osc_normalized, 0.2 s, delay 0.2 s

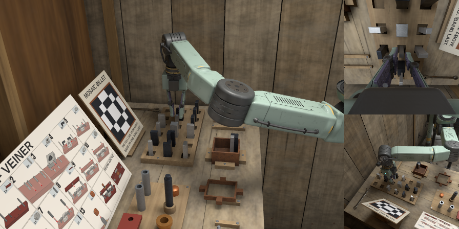R 747 -196 83, 0 0 -100, 100 1 0, 19. Base. Camera 541 889 675, 18 -86 -48, -98 -18 -4

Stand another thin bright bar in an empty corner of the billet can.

[0.000, 0.000, 0.000, 0.000, 0.000, 0.000, 1.00, 0.000, 0.000, 0.000]
